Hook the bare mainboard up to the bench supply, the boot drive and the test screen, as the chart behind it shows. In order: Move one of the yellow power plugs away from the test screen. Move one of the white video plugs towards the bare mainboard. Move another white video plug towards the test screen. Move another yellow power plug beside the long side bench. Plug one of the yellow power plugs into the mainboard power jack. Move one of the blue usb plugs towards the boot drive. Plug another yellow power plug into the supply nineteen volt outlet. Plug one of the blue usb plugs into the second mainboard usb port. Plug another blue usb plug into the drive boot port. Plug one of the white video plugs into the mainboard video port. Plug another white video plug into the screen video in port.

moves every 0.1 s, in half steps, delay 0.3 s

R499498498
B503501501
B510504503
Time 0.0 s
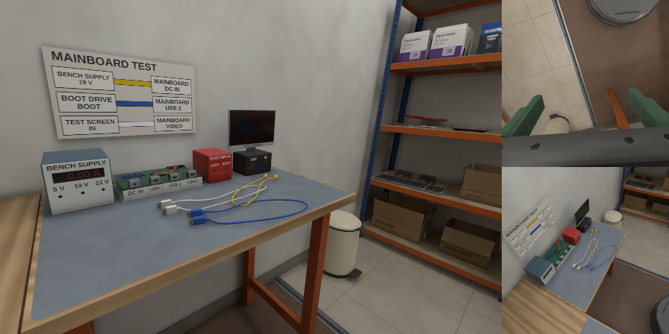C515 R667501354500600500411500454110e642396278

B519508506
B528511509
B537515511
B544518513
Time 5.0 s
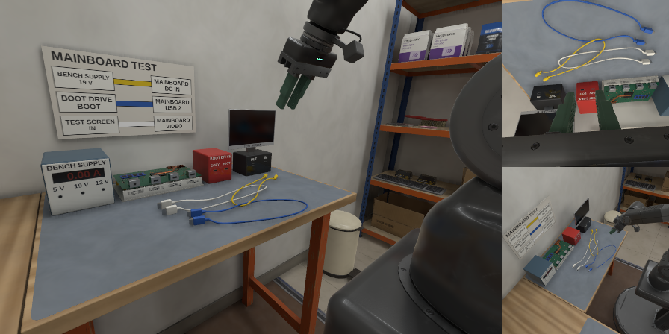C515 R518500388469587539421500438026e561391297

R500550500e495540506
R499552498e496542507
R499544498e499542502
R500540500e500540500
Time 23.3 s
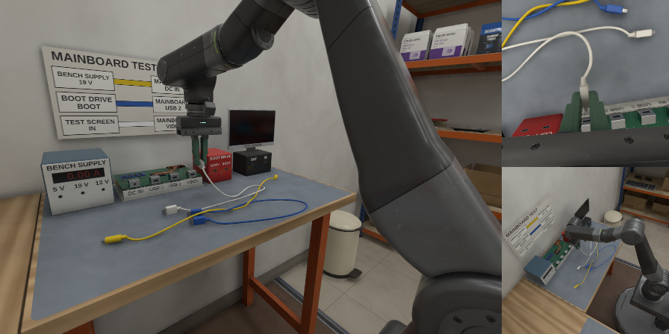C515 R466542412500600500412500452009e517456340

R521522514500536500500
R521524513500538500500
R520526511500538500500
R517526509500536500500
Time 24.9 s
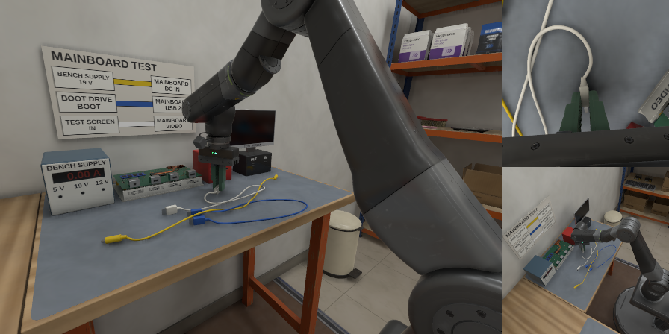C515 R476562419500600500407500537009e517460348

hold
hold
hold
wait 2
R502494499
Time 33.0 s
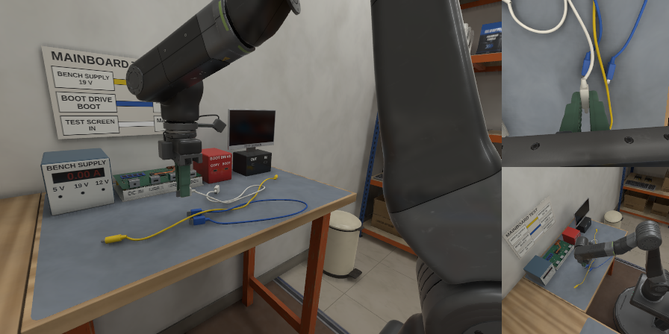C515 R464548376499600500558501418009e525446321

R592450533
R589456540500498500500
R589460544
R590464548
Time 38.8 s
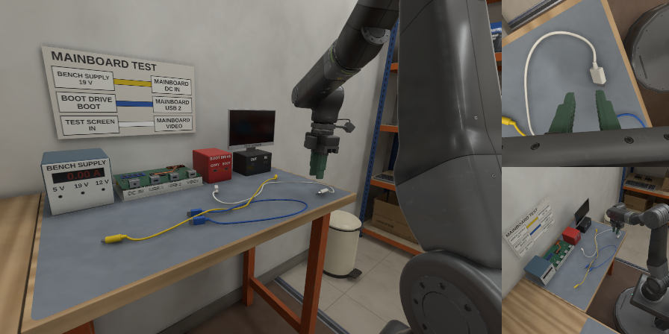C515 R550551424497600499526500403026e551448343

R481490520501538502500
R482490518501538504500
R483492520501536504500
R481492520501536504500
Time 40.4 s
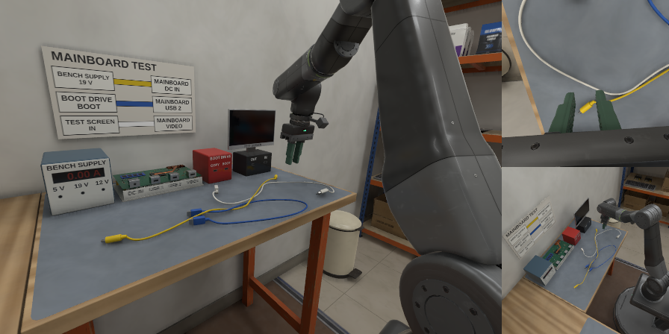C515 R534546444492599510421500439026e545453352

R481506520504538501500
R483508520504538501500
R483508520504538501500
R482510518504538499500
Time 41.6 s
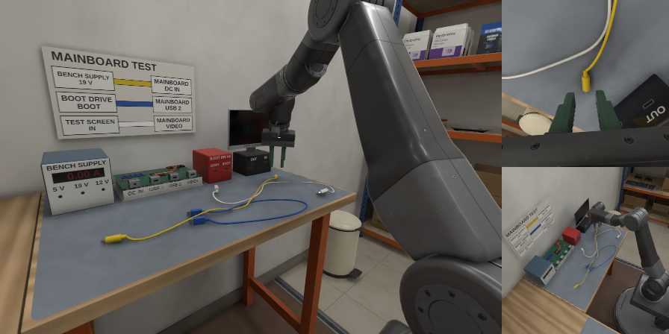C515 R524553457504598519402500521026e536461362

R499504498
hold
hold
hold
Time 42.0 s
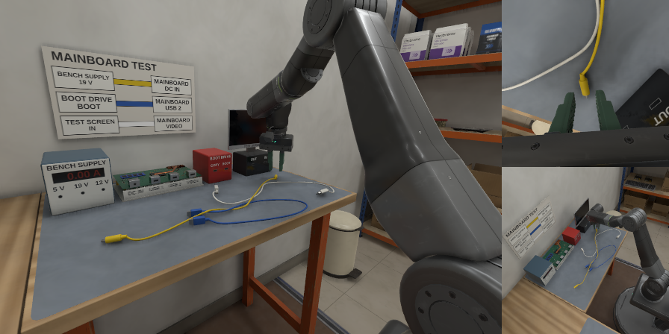C515 R523556458506598519404500529026e535462363

hold
hold
R501496498
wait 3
R502506499500494500500
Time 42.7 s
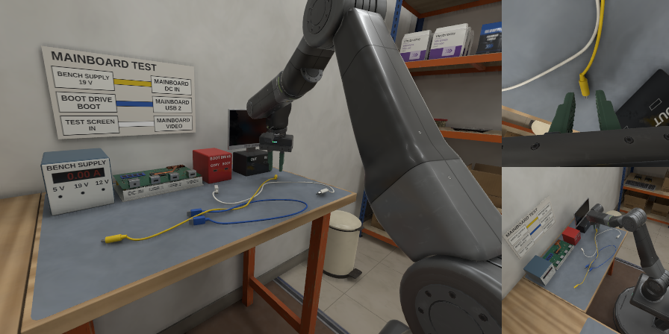C515 R523556458506598520404500529026e535462362

R502514499500488500500
R502522499500488500500
R502526499501490502500
R500526500
R501520498
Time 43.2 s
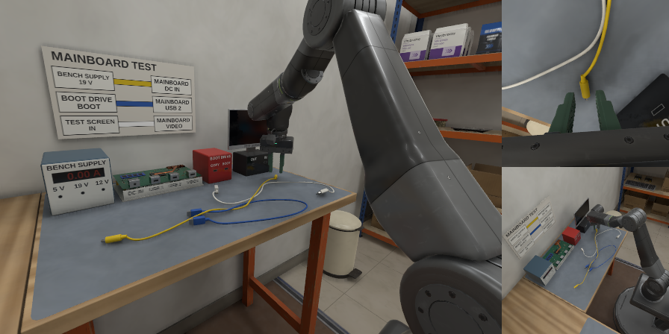C515 R524559458505598520403500523026e535463363

R499510496
hold
hold
hold
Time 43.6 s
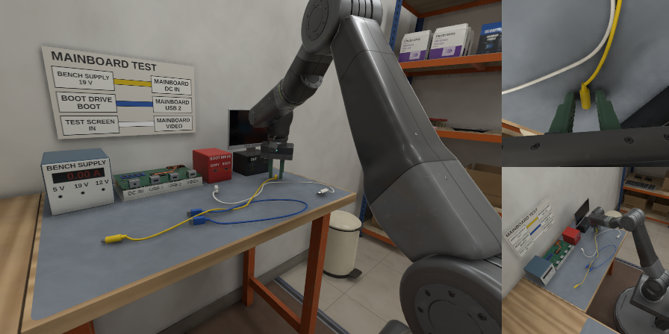C515 R524564458504598520402499520026e535464365

R502498499500500500474
hold
hold
hold
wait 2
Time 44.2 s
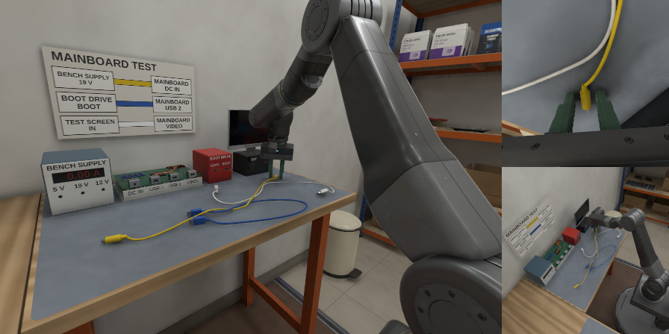C515 R524564458504598520402499520026e535464365

hold
hold
R499484496502498499500
R498462492502496499500
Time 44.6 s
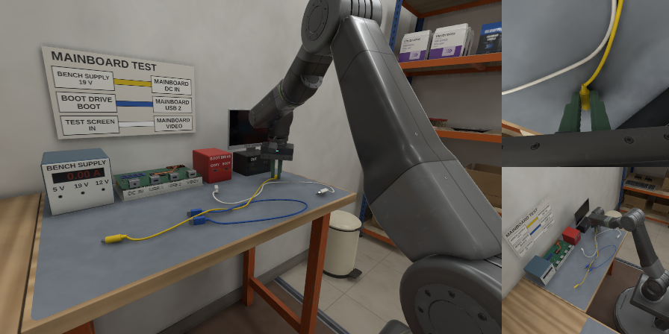C515 R524564458504598520402499520011e535464365

R495436485500492500500
R489414476500488500500
R481402464500486500500
R475404451498484501500
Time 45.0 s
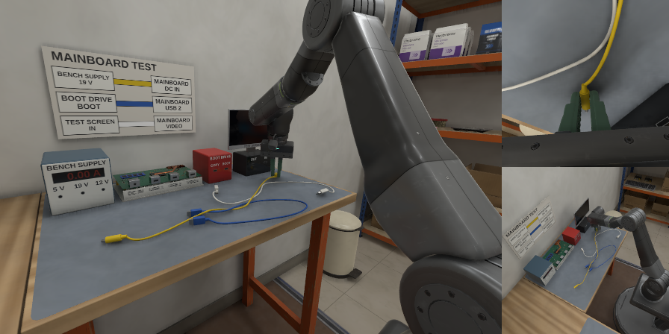C515 R524560457504598521402500519011e535463363

R468410443498482499500
R464418436499482498500
R456426430500484500500
R453434427500484500500
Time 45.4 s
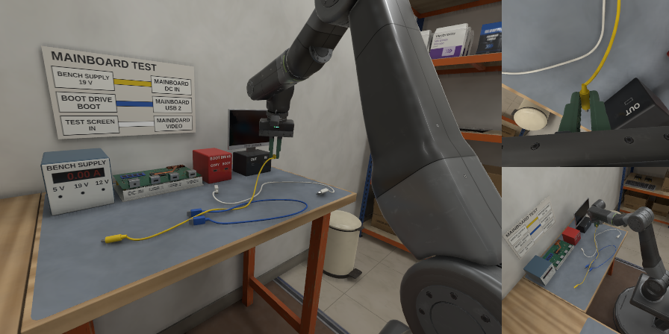C515 R519538449501598521400500506011e538453349

R447442422498484501500
R441452417498484501500
R437462417500484500500
R435474415500484500500
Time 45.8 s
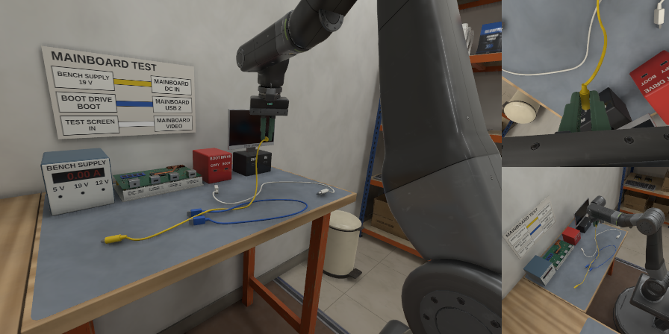C515 R510524436499598521400500495011e539447337

R431484417498484501500
R429494417498482501500
R427504420499482502500
R424514423499484502500
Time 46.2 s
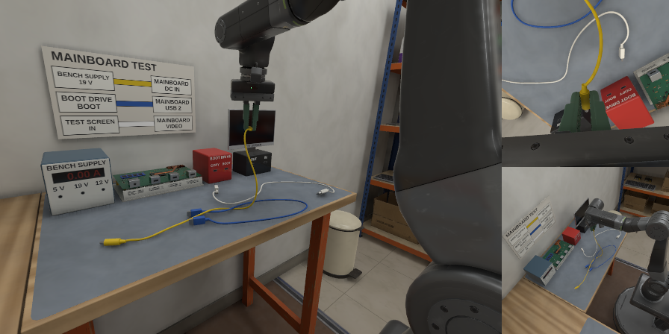C515 R496516418497598521401501483011e540443325

R422524428500484500500
R421534432500484500500
R423542438498482501500
R423550446498482501500
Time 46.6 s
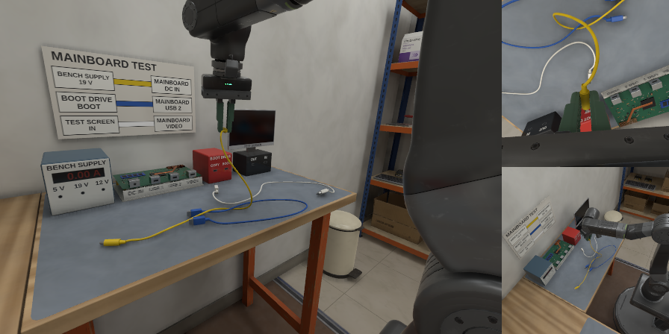C515 R477517398494598519405500469011e538442317

R421560455499484502500
R422566463499484502500
R422570478501484502500
R422574492500484500500
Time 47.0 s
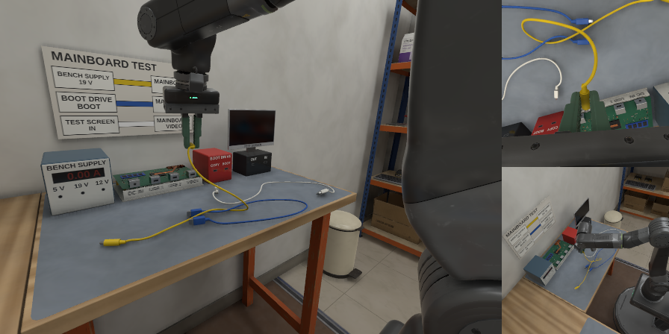C515 R460528386492598518410501457011e529444317

R428572509500484500500
R435564526501484502500
R445548538501486502500
R454532541501490502500
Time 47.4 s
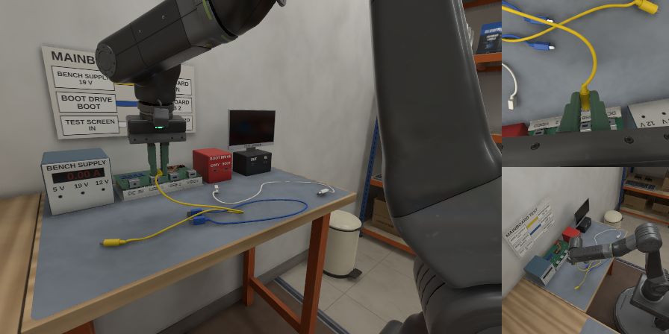C515 R444542382490598517415500447011e518449320

R467516537501494502500
R481504527
R490500516500498500500
hold
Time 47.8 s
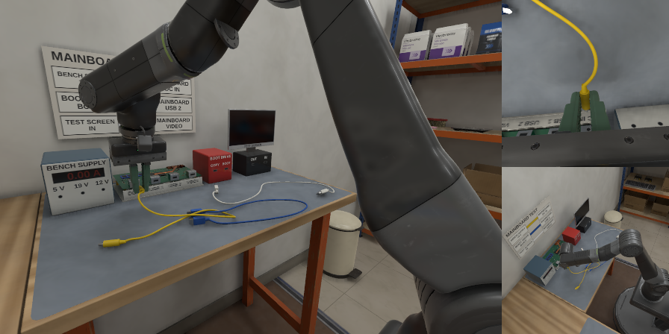C515 R431553389488598516421500439011e505458327

hold
hold
hold
hold
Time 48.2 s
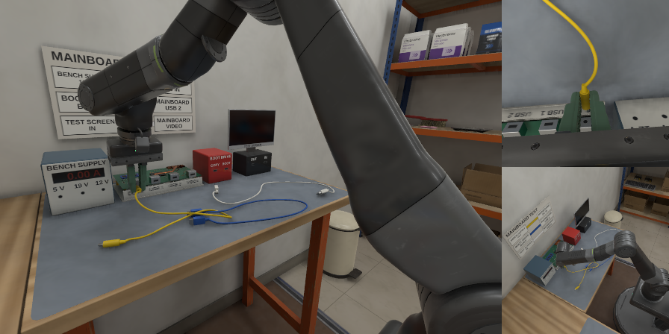C515 R428554393488598515422500437011e501461330

R502498501
hold
hold
hold
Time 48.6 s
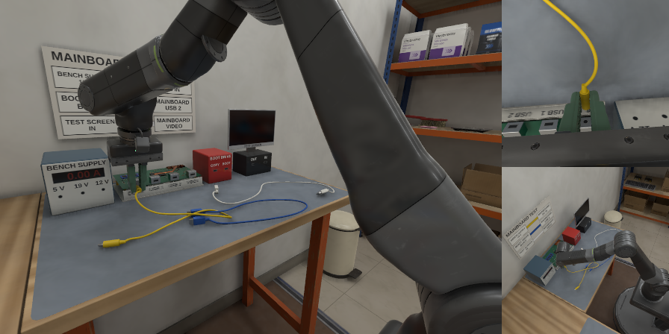C515 R428554393488598516422500438011e501461330

R515480487500498500500
R528460475500492500500
R540440461501480502500
R545430449500470500500
R548424439500464500500
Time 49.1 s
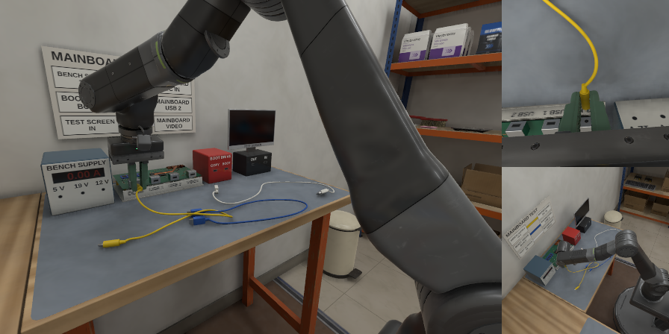C515 R431550390487598515424500435011e505458328

R548428431498462499500
R546434425498464499500
R542440418499464498500
R535452408500462500500
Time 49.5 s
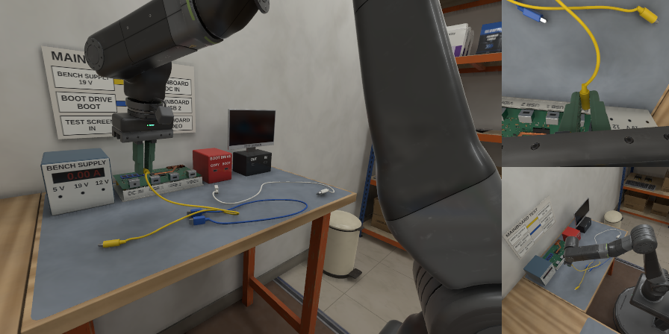C515 R439537379484598512440500420011e517450321

R526468400500462500500
R512494396499462498500
R500520398498462499500
R486546406498462501500
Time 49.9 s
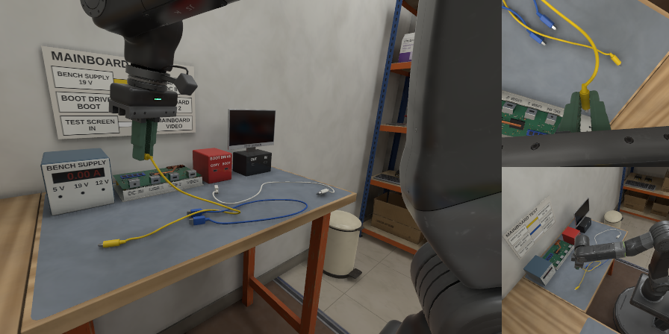C515 R447525361481598508464500407011e532442310

R477564419498464501500
R473580433498464501500
R471588446500462500500
R474588462500464500500
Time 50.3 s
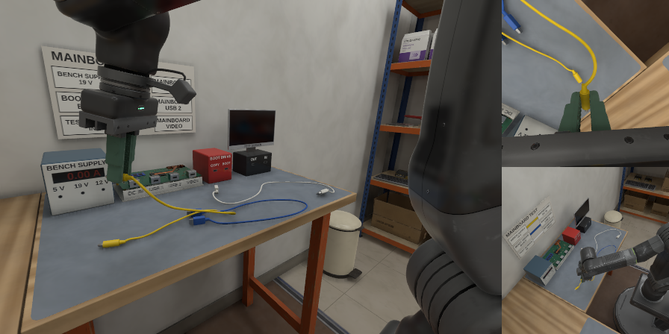C515 R445533337480598501496500400011e536441304

R477586473498468501500
R485574486499474502500
R492560494501482502500
R497540497500490500500
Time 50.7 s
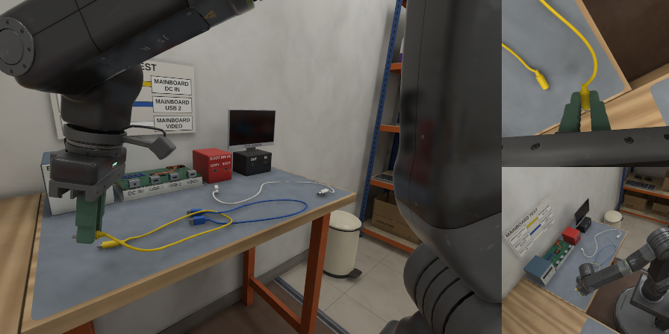C515 R440551328481598496520500402011e527444304

R500526500500496500500
R502512501
hold
hold
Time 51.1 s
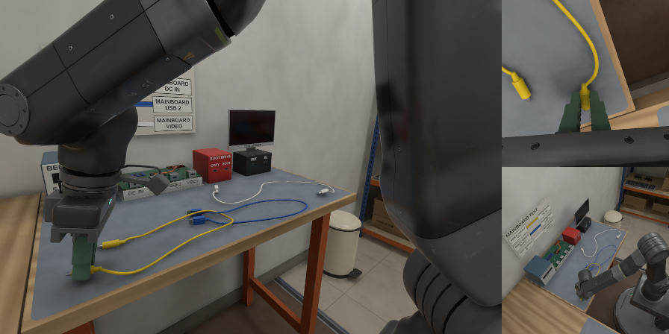C515 R437563327482598494532500405011e517447305

R502498499500500500515
hold
hold
hold
hold
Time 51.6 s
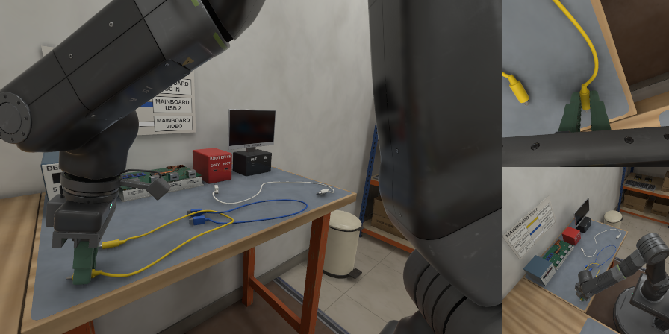C515 R437564327481598494532500405011e516448305

hold
R502488499
R502472499
R502462512501498502500
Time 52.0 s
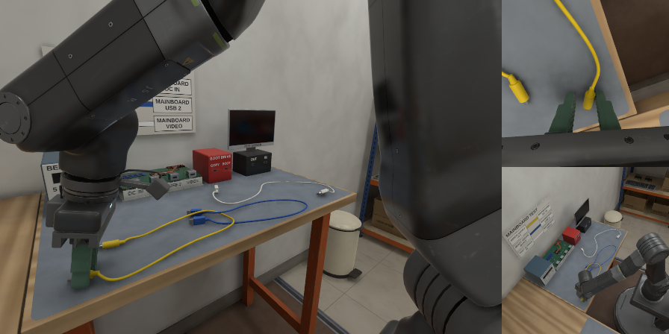C515 R437564327482598494532500405026e516448305

R500462534501494502500
R497470553498490501500
R496480564498488501500
R496492564500490500500
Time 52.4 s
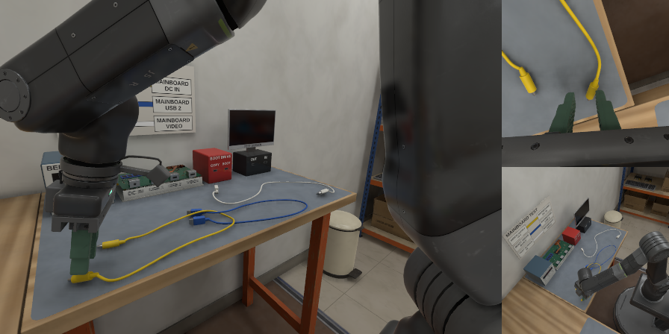C515 R437557330481598494534500406026e519446306

R498500555500492500500
R500504540501494502500
R500504527501496502500
R500504515
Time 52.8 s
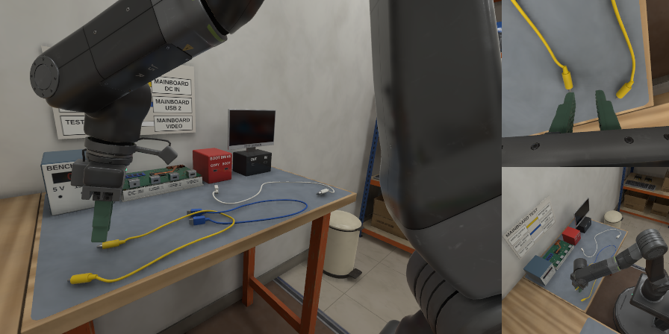C515 R436555343482598491541499409026e517448312

hold
hold
hold
R502510499
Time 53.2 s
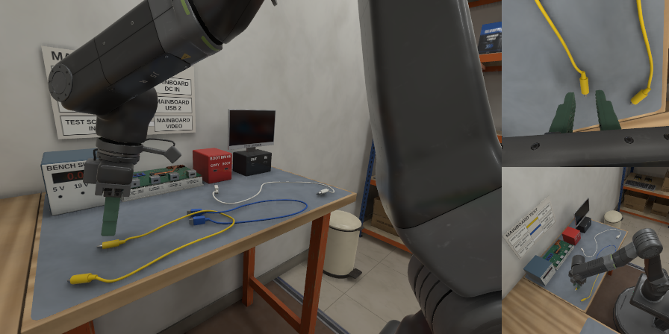C515 R436556347481598491543500410026e516449314

R502524499
R502530499
R502526501
R502520501
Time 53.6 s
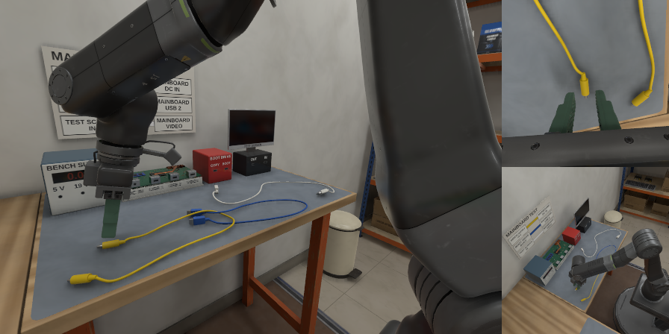C515 R436558347481598491543500410026e515449314

R502514499
hold
hold
hold
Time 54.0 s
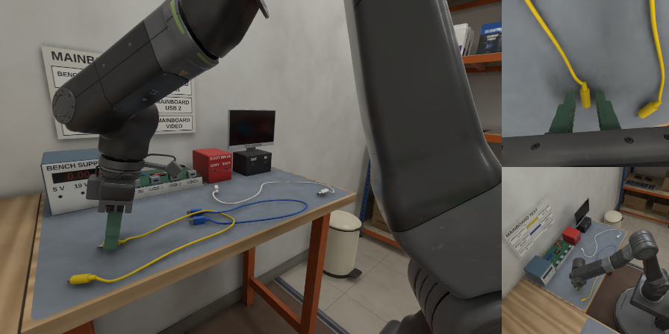C515 R436563347481598491543500410026e512451315

R504498499500500500474
hold
hold
hold
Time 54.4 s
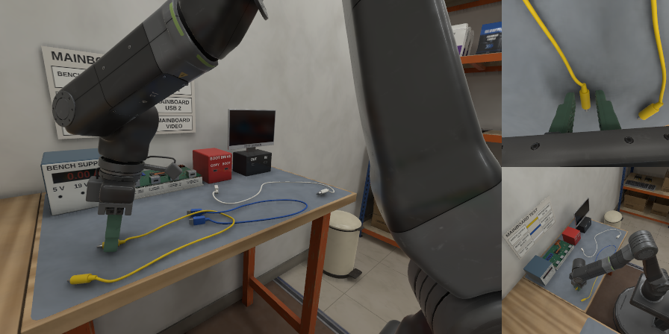C515 R436564347481598491543500410026e512451315

hold
hold
R501486502500502500500
R502462506500508500500
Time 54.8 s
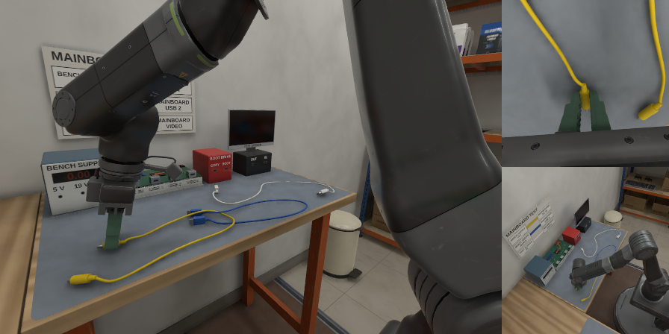C515 R436564347481598491543500410011e512451315

R504434513500518500500
R506412527500526500500
R508404541500532500500
R512404555500536500500
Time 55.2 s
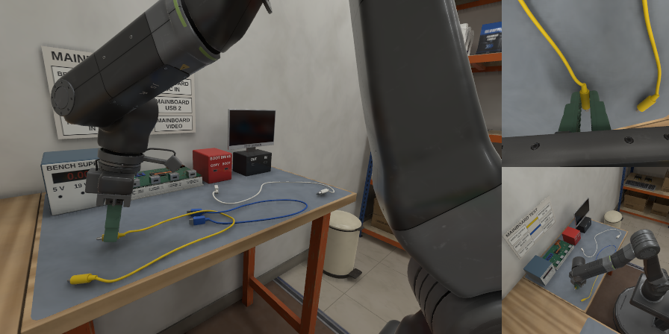C515 R436558348481598492539500408011e513450314

R513408565500536500500
R516416573500536500500
R518424580500536500500
R518430587500536500500
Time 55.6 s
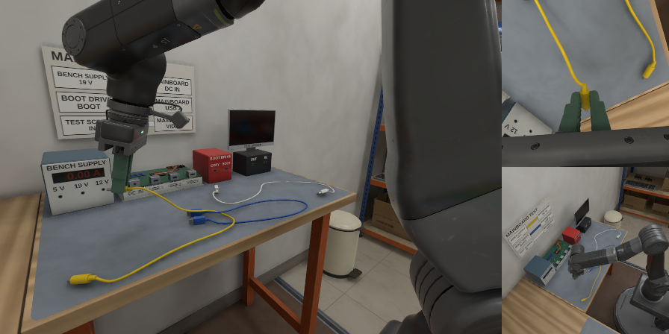C515 R438538358479598497514500401011e522446314

R520440592502536499500
R521454598502536499500
R522476600500536500500
R521508596500536500500
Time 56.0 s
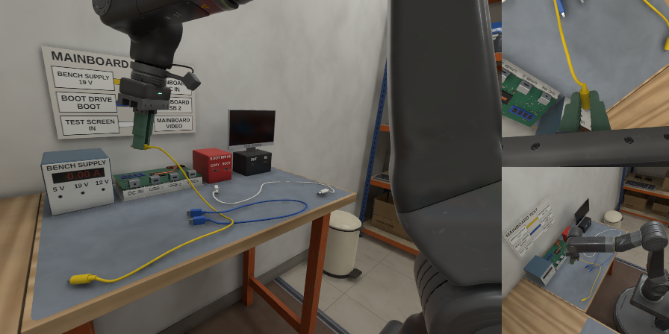C515 R442520379479598503483500401011e525446319

R510546568502536499500
R497580524502536499500
R483598486502536501500
R472598463501534502500
